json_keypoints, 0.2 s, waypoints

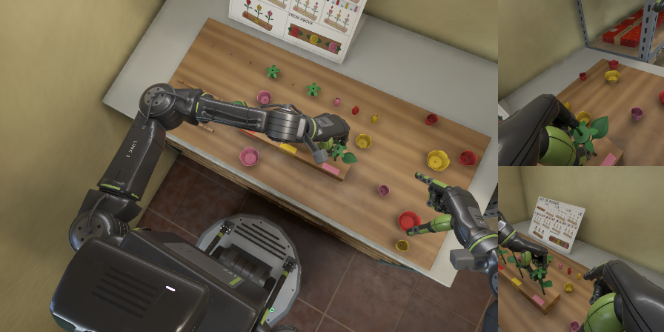R 419 -318 277, -9 53 -84, 95 30 8, 72, tips 15 -12 123, 16 105 124, 6 44 74, -10 40 66, -22 39 60. L 485 -125 151, -16 -32 -93, -91 43 1, 2, tips 15 -32 124, 16 -56 126, 6 -44 68, -10 -41 61, -21 -40 55. Base. Camera 231 -142 1017, 12 22 -97, 49 -86 -14
{"right": {"points": [430.3, -381.3, 378.5, 375.6, -331.6, 273.4, 462.9, -304.4, 280.9], "thumb": [15.1, -12.3, 123.0], "index": [15.6, 105.5, 123.8], "middle": [5.9, 43.6, 74.3], "ring": [-10.2, 40.5, 65.9], "little": [-21.6, 39.1, 59.8]}, "left": {"points": [504.7, -85.7, 263.3, 474.9, -119.8, 151.6, 495.1, -129.3, 151.3], "thumb": [14.5, -32.4, 124.2], "index": [16.0, -55.6, 126.3], "middle": [6.2, -43.8, 67.9], "ring": [-9.6, -41.1, 60.6], "little": [-21.4, -40.2, 55.2]}, "base": [0.0, 0.0, 0.000]}

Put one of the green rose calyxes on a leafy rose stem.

{"right": {"points": [430.5, -381.1, 378.6, 375.8, -331.5, 273.5, 463.1, -304.3, 280.9], "thumb": [14.9, -12.0, 123.1], "index": [15.8, 105.6, 124.2], "middle": [5.9, 43.6, 74.2], "ring": [-10.2, 39.8, 66.0], "little": [-20.8, 38.7, 59.4]}, "left": {"points": [504.5, -86.2, 262.0, 474.7, -120.2, 150.3, 494.9, -129.7, 150.0], "thumb": [14.5, -31.4, 124.2], "index": [16.0, -56.6, 126.3], "middle": [6.2, -43.8, 67.8], "ring": [-9.6, -41.2, 60.4], "little": [-21.2, -40.2, 55.2]}, "base": [-0.1, 0.2, 0.000]}
